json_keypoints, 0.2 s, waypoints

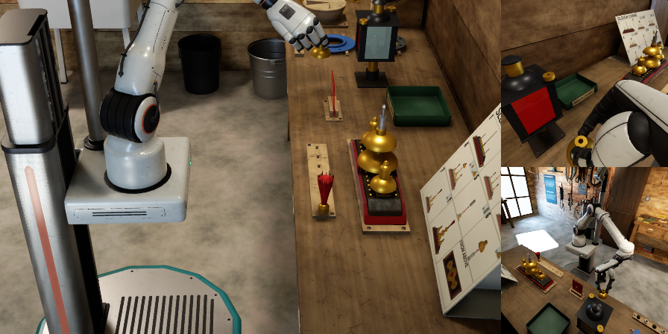R 575 518 148, 53 31 -79, 49 -87 -1, 6, tips 21 46 176, 22 84 178, 9 63 90, -14 59 81, -31 59 73. Base. Camera 326 -1452 1040, 1 82 -57, 100 -2 -1
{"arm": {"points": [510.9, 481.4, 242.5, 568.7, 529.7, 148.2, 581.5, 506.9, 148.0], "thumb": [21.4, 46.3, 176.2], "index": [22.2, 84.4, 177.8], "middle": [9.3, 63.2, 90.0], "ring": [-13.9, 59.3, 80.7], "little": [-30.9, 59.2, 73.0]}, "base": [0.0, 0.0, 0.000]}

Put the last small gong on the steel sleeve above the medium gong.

{"arm": {"points": [510.3, 439.1, 273.1, 572.9, 479.7, 178.5, 581.3, 461.6, 178.4], "thumb": [22.3, 60.5, 171.9], "index": [24.2, 70.2, 172.9], "middle": [9.2, 63.4, 89.1], "ring": [-14.0, 60.4, 79.6], "little": [-30.2, 58.8, 73.0]}, "base": [0.0, 0.1, 0.000]}
